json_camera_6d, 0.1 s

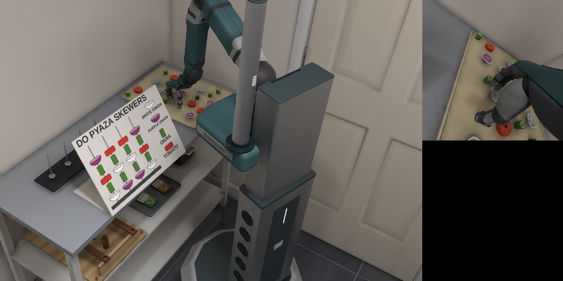R -158 -170 2139, -5 75 66, -57 -56 60, 62, tips 15 8 124, 21 85 125, 4 85 125. Base. Camera 1345, 5 -75 -66
{"arm": {"position": [-0.158, -0.170, 2.139], "rotation": [-0.818, 0.349, -0.457, -0.573, -0.558, 0.600], "gripper": 0.062, "thumb": [0.015, 0.008, 0.124], "index": [0.021, 0.085, 0.125], "middle": [0.004, 0.085, 0.125]}, "base": [0.000, 0.000, 0.000]}

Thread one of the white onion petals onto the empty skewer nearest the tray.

{"arm": {"position": [-0.158, -0.170, 2.139], "rotation": [-0.817, 0.348, -0.459, -0.575, -0.558, 0.599], "gripper": 0.062, "thumb": [0.015, 0.008, 0.124], "index": [0.021, 0.086, 0.125], "middle": [0.004, 0.085, 0.125]}, "base": [0.000, 0.000, 0.000]}
